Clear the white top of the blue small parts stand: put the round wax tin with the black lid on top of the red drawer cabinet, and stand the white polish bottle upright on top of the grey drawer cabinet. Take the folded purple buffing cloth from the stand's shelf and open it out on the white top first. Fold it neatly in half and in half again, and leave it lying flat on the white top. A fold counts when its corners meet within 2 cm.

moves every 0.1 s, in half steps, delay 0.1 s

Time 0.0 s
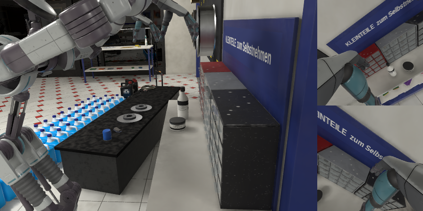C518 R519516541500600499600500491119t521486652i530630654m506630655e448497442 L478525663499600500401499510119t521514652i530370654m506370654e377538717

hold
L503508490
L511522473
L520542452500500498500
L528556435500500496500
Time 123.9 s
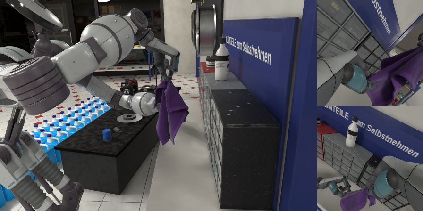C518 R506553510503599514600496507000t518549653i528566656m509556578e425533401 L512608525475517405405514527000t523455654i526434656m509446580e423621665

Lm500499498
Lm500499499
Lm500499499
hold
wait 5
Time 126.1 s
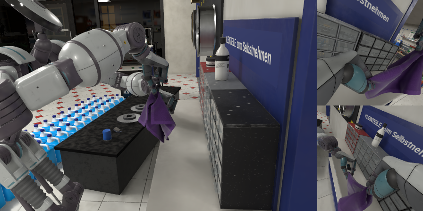C518 R492565495497599512576495564000t518549653i528566656m509556578e403545386 L499603533482558421404508528000t522455654i526434656m509444579e429591684

R472546468500460500500e468520484 L467492504531498496500
R472548468500460500500 L468494502531498496500
R469552470498460500500 L466494498531496496500
R471554470498460500500 L466494496533496496500
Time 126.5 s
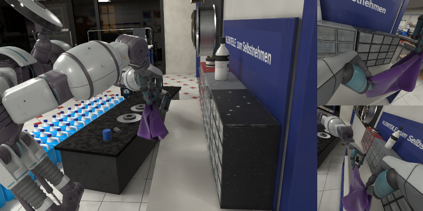C518 R485575488494599510552494585000t518549653i528566656m509556578e397549383 L491603535486576436404505526000t522455654i526434656m509444579e433588682

R471560472498460500500 L466498494533498496500
R471562472498460500500 L469500490530498498500
R471562472498460500500 L471500490529498497500e544476467
R473558473498462500500 L471498492527498497500e542478467
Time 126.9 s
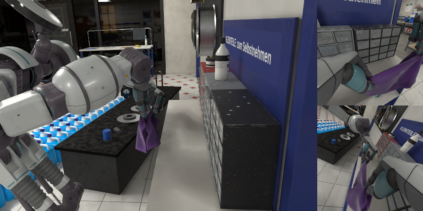C518 R480586483493599508530495595000t518549653i528566656m509556578e394554382 L486603534489586451403502525000t522455654i526434656m509444579e441585676

R478546479498470500500 L478498495521498496500
R484534486498478502500 L482502496514500498500
R493516493498488502500 L492500499508500499500
L498500500504500500500
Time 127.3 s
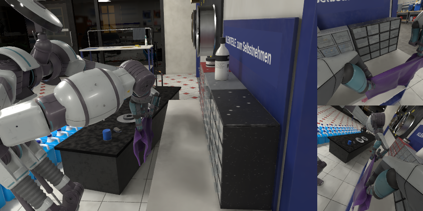C518 R476594479492600506511495599000t518549653i528566656m509556578e393557382 L481603533492592462403501524000t522455654i526434656m509444579e446583672

R500500500
hold
hold
hold
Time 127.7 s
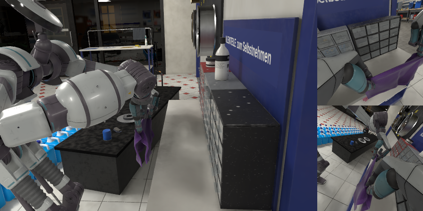C518 R476595479492600505511496599000t518549653i528566656m509556578e393557382 L481603533491593463403501524000t522455654i526434656m509444579e446583672

hold
hold
hold
hold
